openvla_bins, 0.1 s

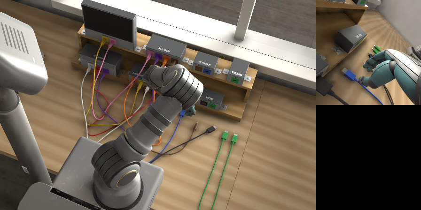R 92 20 1591, 0 47 88, 94 30 -16, 22, tips 13 22 104, 20 57 105, 5 57 105. Base. Camera 2160, 4 -56 -83

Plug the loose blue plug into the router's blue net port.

128 131 135 128 128 128 72 128 128 128 128 128 128 128 128 128 128 128 128
